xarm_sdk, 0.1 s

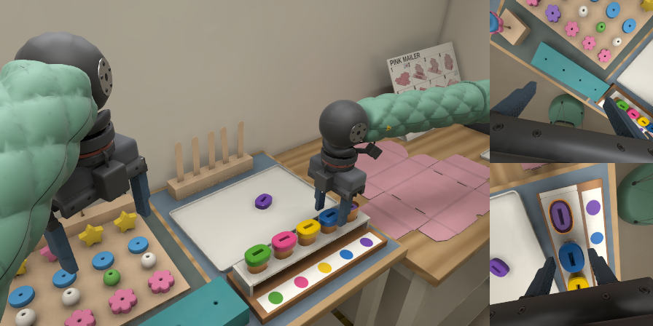R 685 -275 98, -1 1 -100, -92 38 1, 54. L 858 124 274, 0 0 -100, 0 -100 0, 110. Camera 519 324 601, 45 -71 -54, -85 -53 -1
right.set_servo_cartesian([684.5, -274.6, 97.7, 179.4, 0.2, -112.5])
right.set_gripper_position(414)
left.set_servo_cartesian([858.2, 124.4, 273.6, -179.8, 0.1, 0.1])
left.set_gripper_position(850)

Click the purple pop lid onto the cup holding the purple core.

right.set_servo_cartesian([684.7, -274.4, 102.9, 179.9, -0.1, -112.5])
left.set_servo_cartesian([858.3, 124.3, 273.3, -179.9, 0.1, 0.1])
